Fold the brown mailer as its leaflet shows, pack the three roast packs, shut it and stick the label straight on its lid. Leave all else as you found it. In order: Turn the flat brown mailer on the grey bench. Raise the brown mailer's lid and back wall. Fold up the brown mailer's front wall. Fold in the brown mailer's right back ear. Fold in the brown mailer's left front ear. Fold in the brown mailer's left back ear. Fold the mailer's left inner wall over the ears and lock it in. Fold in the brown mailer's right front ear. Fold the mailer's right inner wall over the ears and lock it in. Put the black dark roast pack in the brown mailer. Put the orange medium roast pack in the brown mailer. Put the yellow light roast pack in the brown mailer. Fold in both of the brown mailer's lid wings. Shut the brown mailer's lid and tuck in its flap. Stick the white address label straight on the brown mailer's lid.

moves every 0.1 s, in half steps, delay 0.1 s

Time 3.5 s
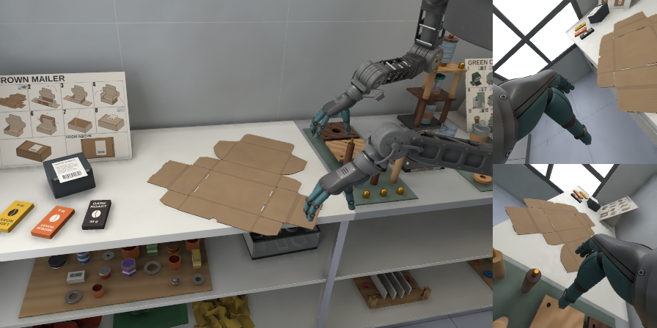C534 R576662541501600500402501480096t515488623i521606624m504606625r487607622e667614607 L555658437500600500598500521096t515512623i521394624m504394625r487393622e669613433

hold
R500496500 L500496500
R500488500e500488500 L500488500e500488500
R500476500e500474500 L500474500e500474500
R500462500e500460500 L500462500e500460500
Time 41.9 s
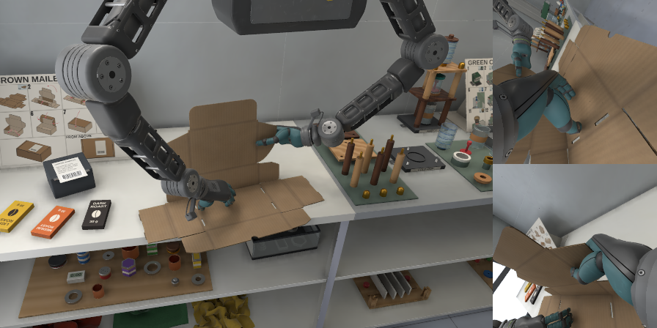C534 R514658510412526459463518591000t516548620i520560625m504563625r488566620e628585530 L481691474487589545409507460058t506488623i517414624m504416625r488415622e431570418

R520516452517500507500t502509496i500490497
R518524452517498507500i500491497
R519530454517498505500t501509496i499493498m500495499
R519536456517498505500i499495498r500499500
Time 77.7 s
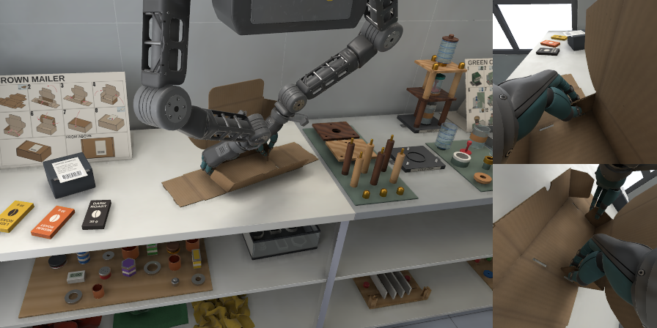C534 R522686545506595531412520458000t515537624i522550624m503547623r488547620e608584569 L475683518479585548587494548000t516461624i523449625m504449625r488450622e454600450

Rt504531486i496490495m501497498
hold
hold
R504516499
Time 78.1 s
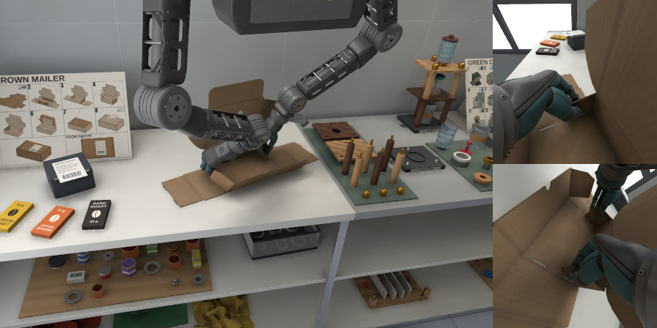C534 R522686545506595531411519458000t514536624i519549623m504547622r488546620e608584569 L475683518480585548588494548000t516461624i523449625m504449625r488451622e454600450

Lt502479491i497511495m501505497r501505497
Lt501493498i499503499m500502499r500502499
Lt500501500i501499500m500499500r500499500
Lt500503500i501497500m500497500r500497500
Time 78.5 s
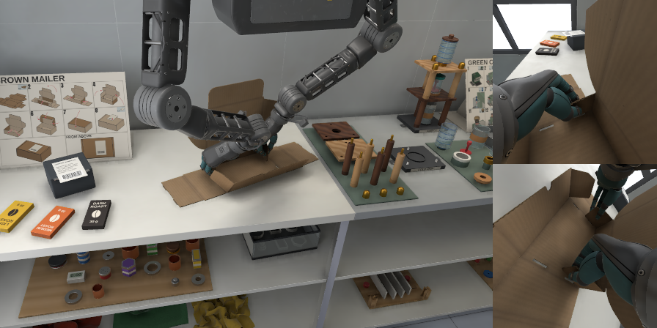C534 R522686545506595531412519458000t514536624i518549623m504548622r488546620e608584569 L475683518480585548588494548000t516462624i523448625m504448625r487450622e454600450

Lt500505500i501495500m500495500r500496500
Lt500517500i500485500m500484500r500477500
L500500498t499526500i499471500m500474500r500467500
Li499476500r501474499
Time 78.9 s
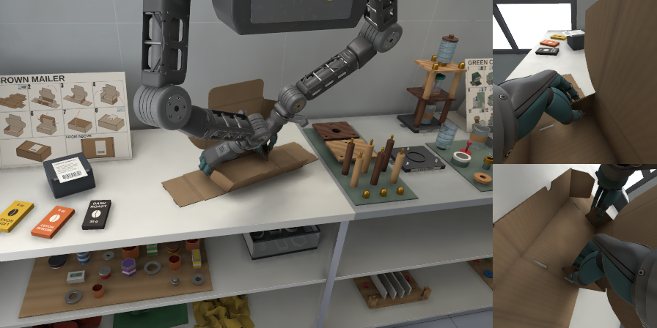C534 R522686545506595531412519458000t514536624i518549623m504548622r488546620e608584569 L475683518480585548588494548022t516474624i524437625m504437625r487435623e454600450

Li498485500m500485500
Lt500504500i498495500m500493500r500497499
hold
hold
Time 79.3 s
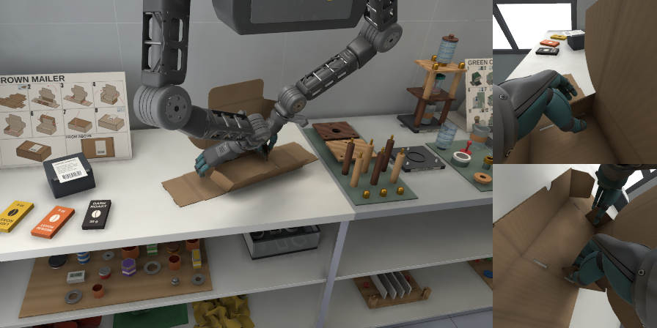C534 R522686545506595531412519458000t514536624i518549623m504548622r488546620e608584569 L475683518480585548588494548059t515491624i521416625m504416625r488415621e454600450

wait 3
L501494496
L503486491
L506466485
L508448476e498486464
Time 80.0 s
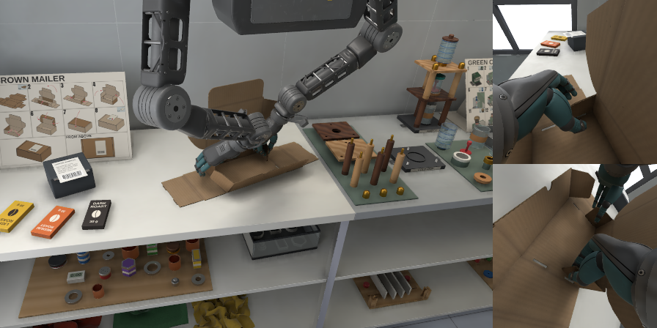C534 R522686545506595531412519458000t514536624i518549623m504548622r488546620e608584569 L475681517480585548588494548059t515491624i521416625m504416625r488415621e453599449

L503432469496506501500e495476446
L492430463492512503500e489468437
L469452459487528506500e466462441
L452484455483542507500
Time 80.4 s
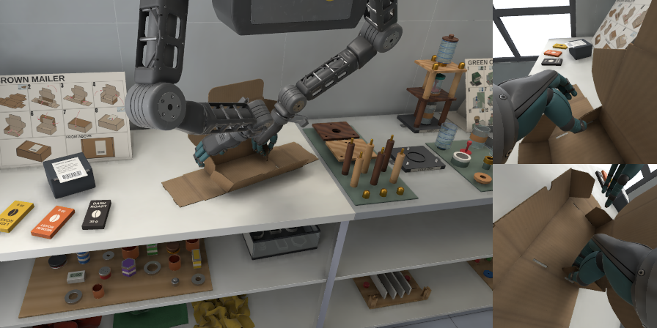C534 R522686545506595531412519458000t514536624i518549623m504548622r488546620e608584569 L475668511482587546590496543059t515491624i521416625m504416625r488415621e452595440

L439504453479548510500
R504514501 L440510455477550510500
L442518459477550508500
L441524465477550508500
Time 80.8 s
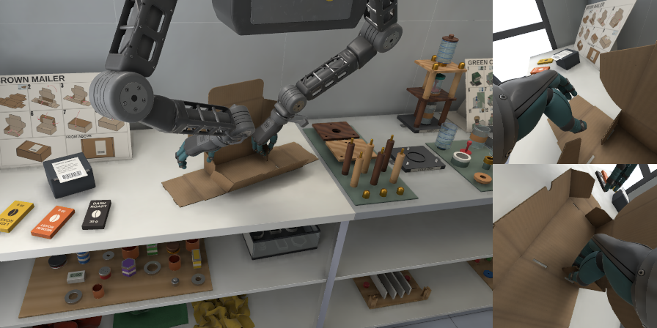C534 R522686545506595531412519458000t514537624i518549623m504548622r488546620e608584569 L464668502491592537599506510059t515491624i521416625m504416625r488415621e437587433

L439530474477550508500
L438534478477550508500
L438538482477550508500
L438540482477550510500
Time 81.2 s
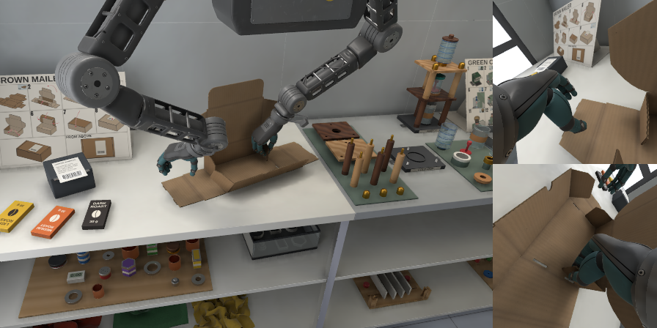C534 R522686545506595531412519458000t514537624i518549623m504548622r488546620e608584569 L452675496496597524596510473059t515491624i521416625m504416625r488415621e421579433

L440540482477550510500
L440538482477548508500
L451532484481540505500
L462524488485530505500
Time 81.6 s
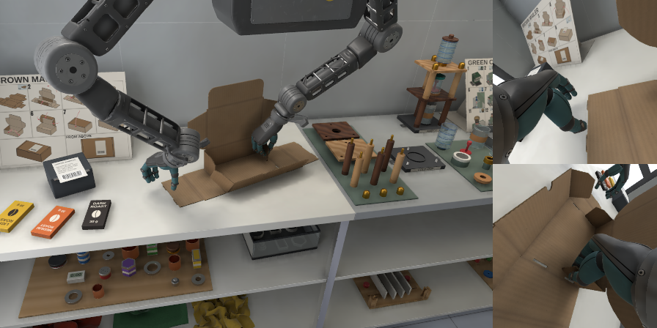C534 R522686545506595531412519458000t514537624i518549623m504548622r488546620e608584569 L440683492496599509580509441059t515491624i521416625m504416625r488415621e410573437

L480514491490516504500
hold
hold
hold
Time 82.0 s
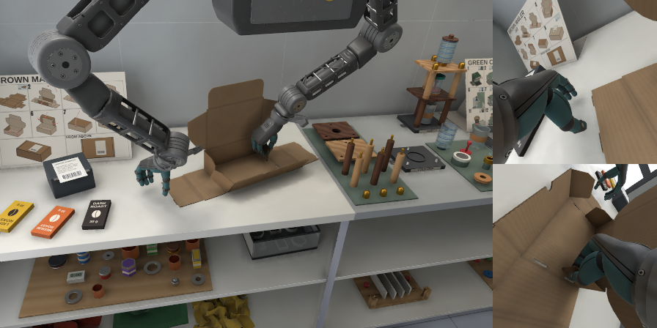C534 R522686545506595531412519458000t514537624i518549623m504548622r488546620e608584569 L436685491495600504574507433059t515491624i521416625m504416625r488415621e407571439

L505514503e506512509
L509528507
L512530510
L513520506
L512510508
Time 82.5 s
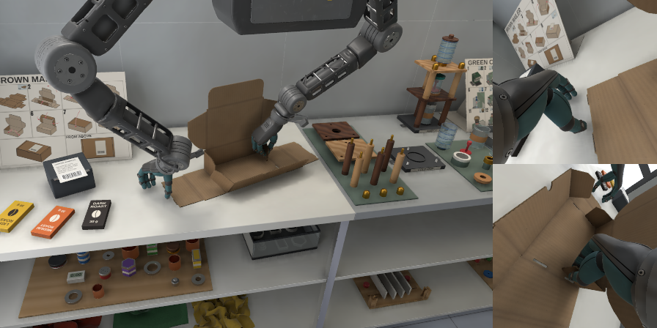C534 R522686545506595531412519458000t514537624i518549623m504548622r488546620e608584569 L438690492495600504574507433059t515491624i521416625m504416625r488415621e409575440

L513508508
L516506510502500500500t504501501
L515506508502500500500
L511506506497500496500t507502501
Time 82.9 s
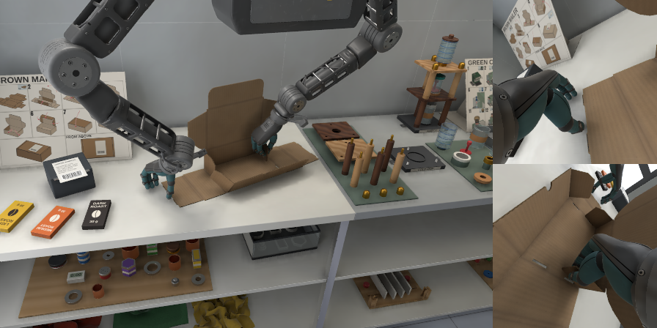C534 R521686545506595531412519458000t514537624i518549623m504548622r488546620e608584569 L440690493495600504574506433058t510490624i521416625m504416625r488415621e411576441

L505504503495500493500t508502501
L501500504492500489500t508502500
L501496504489498486500t509502500
L501490506485498480500
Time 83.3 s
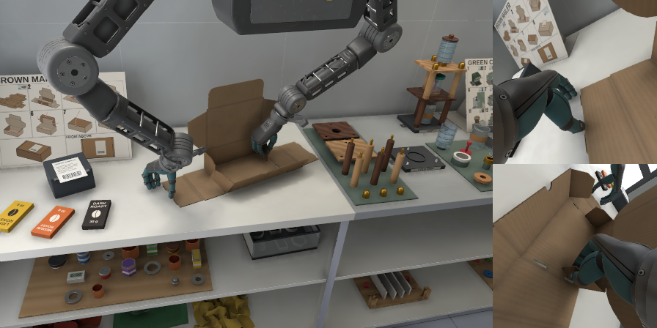C534 R522686545506595531412519458000t514537624i518549623m504548622r488546620e608584569 L441690494500600499573500432059t512490624i521416625m504416625r488415621e409575441

L501488506480502479500t509502500
L505492505485514484500
L509496503492526489500
L510498498501528494500
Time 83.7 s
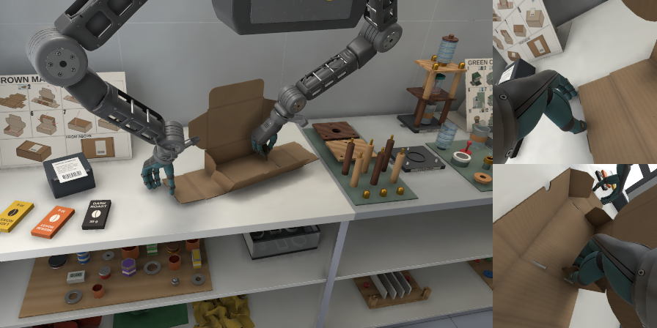C534 R522686545506595531411519458000t514537624i518549623m504548622r488546620e608584569 L441689494511599488570483430060t515491624i521415625m504416625r488415621e404571444

L505494495507524495500
L503494493512518496500t504500501
L501492494513516496500t502500501
L505488493521516492500t499499500
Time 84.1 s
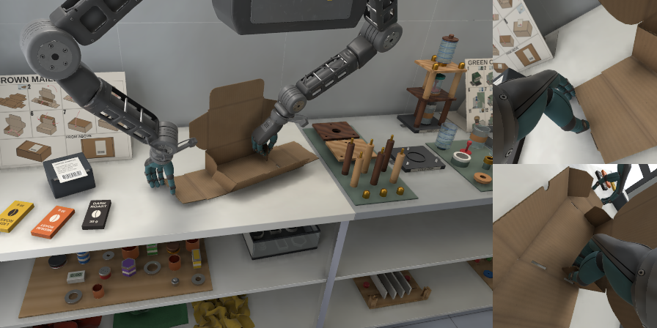C534 R522686545506595531412519458000t514537624i518549623m504548622r488546620e608584569 L442688494513599489556484419061t521492624i521415625m504416625r488415621e401568444

L511480492531516489500t497500500i501501500
L523468492536510484500t495495500i501504500m500501500
L536456496535504482500t496499499i501500500m500499500
L552444507532500485500
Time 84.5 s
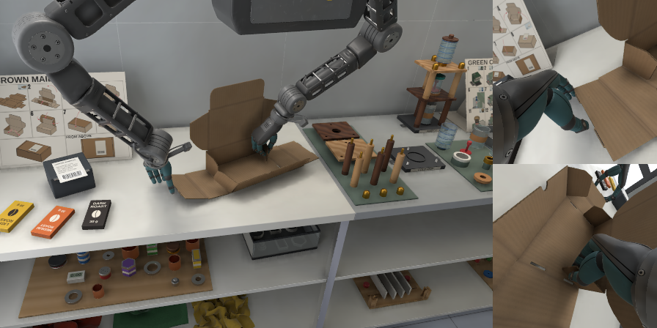C534 R521686545506595531411519458000t514537624i518550623m504547622r488545620e608584569 L444684493519598506547496412059t518491625i520417625m504416625r488415621e400563441

L560438516525498490500m500499500
L545456517513498494500t499501500i502499500
hold
L502498502502500500500
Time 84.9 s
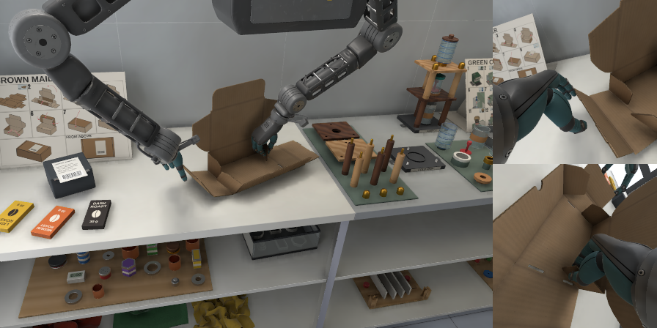C534 R522686545506595531411520458000t514537624i518550623m504547622r488545620e608584569 L454673496526594522548507413060t516490624i520415625m504415625r488415621e400561438

hold
Li501501501
hold
L504498497t500506500i502495500m500495500r500494500
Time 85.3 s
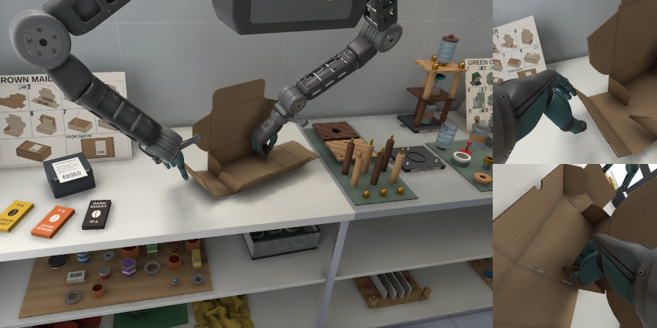C534 R522686545506595531411519458000t514537624i518550623m504547622r488545620e608584569 L454673496526594523548508413060t515491624i521415626m504415625r488415621e400561438

L523494490501498504500t500517500i502481499m500483500r500482500
L544488483501496506500t500517500i502475496m500479500r500479500
L557484478501494508500t500514498i501480495m500485500
L557482478501492508500
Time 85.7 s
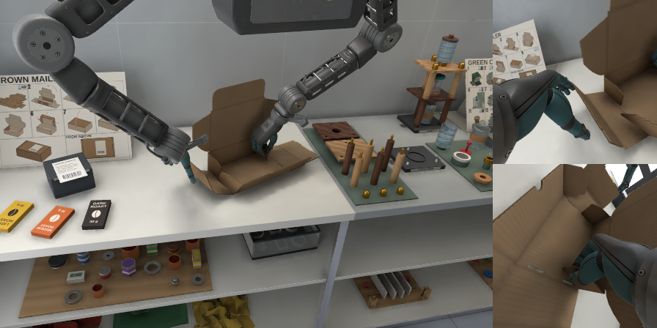C534 R522686545506595531411520458000t514537624i518550623m504547622r488545620e608584569 L459671494523594524550510414096t515508624i522393623m504397625r487396622e402563437

L559476486497494509500i500499500
L562472496494498511500i500505502
L565476499499500518500t500501500i500509503
L570484496506500523500i500509503
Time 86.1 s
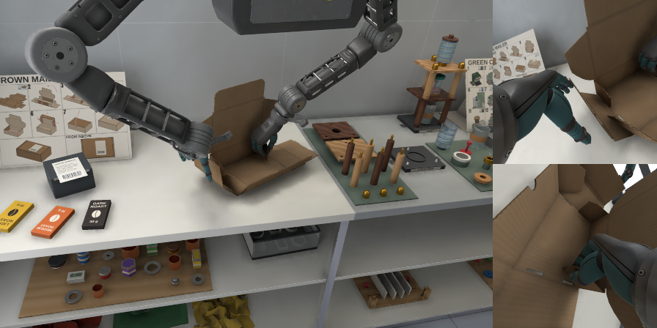C534 R522686545506595531412519458000t514537624i518550623m504548622r488545620e608584569 L471666492515596523552512416096t515512623i521391622m504394625r487393621e409567433

L574488496508500525500i500510504e572550484
L575490500506502523500i502508503
L573498502508502523500i503506502
L580506503510502521500i507501500
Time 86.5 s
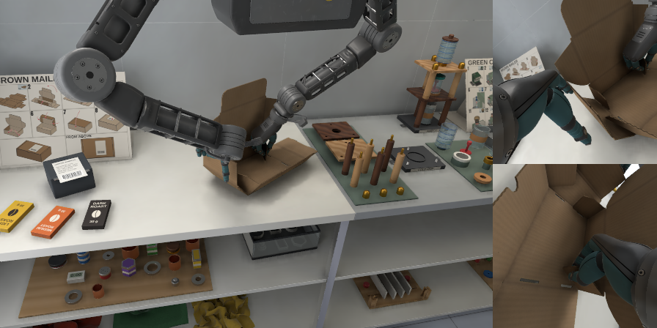C534 R521686546506595531411520458000t514536624i518550623m504547622r488545620e608584569 L483664490498596527550525417096t515512623i513404626m504393625r487393621e422576429

L582510505511500518500i510497500
L579514509511500516500i512495500
L565520515519500517500i513492500
L544530511528498520500i509498500
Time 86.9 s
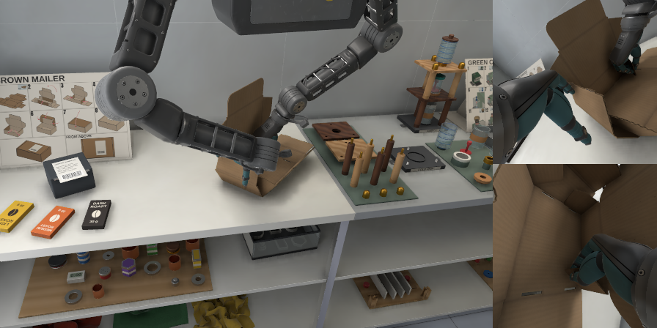C534 R522687546506595531412519457000t511537624i518551624m504548623r488546620e608584569 L497666490483592535549538422096t515512623i520403626m504394625r487393621e441584427

L532532509532496519500i506500500
Rt506529487i502487494r500499500 L532530511531494515500
L522520509520496509500i503501500
Li500502501
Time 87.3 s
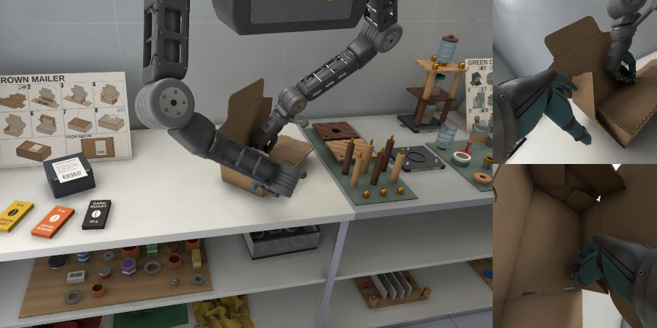C534 R522687546506595531412520457000t511537624i519551624m504549623r488546620e608584568 L503671493471580553546560435096t515512623i526401626m504394625r487393621e458591434

Rr500498499 Li498502501
hold
Li498501500
Li499500499
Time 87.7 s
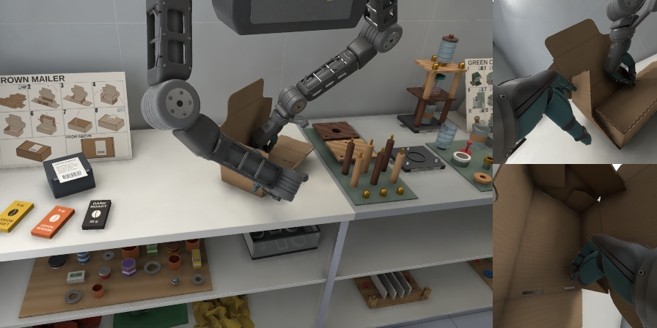C534 R522687545506595531412520457000t512537624i520550624m504548623r488546620e608584568 L504671493470579554546561435096t515512623i524401626m504394625r487393621e461592435

Rr501497499 Li499499499
Li498500500
hold
Li498502500
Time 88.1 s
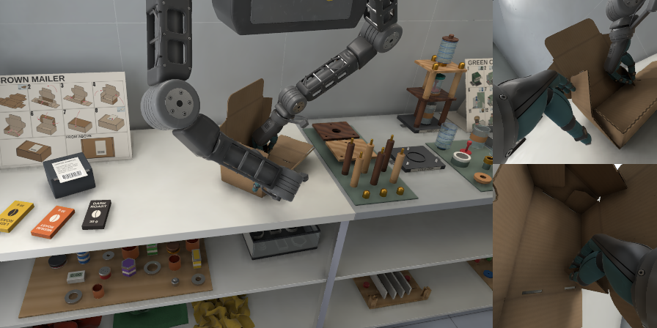C534 R522687546506595531412520458000t512537624i520550624m504548623r488545620e608584569 L504671493470579553546561435096t515512623i522400626m504394625r487393621e461592435

Li499503501
Li499504501
Li500505501
Li500502500
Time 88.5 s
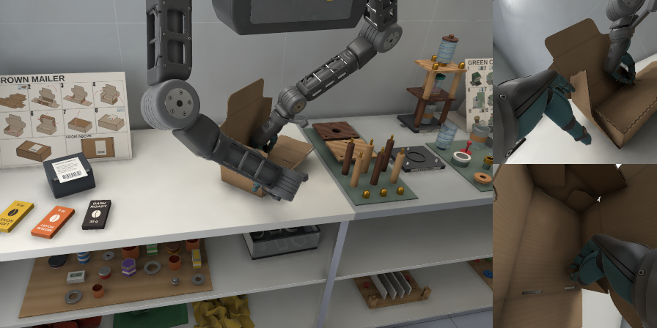C534 R522687546506595531412520458000t512537624i520550624m504548623r488545620e608584569 L504671493470579553546561435096t515512623i520403626m504394625r487393621e461592435

Li501500500
hold
Rt504529487m500495498r501496498
hold
Li501500500
Li502500500
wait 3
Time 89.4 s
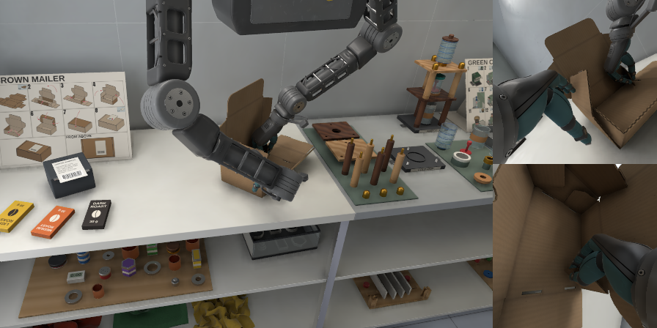C534 R522687545506595531412520458000t512537624i520550624m503548623r489545620e608584569 L504671493470579553546561435096t515512623i521403626m504394625r487393621e461592435

Li501501500
hold
hold
hold
Li501501501
Li501502501
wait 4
Li500501500
Li501500500
hold
hold
Rt503529487m501494497r501495497
Li500499500
hold
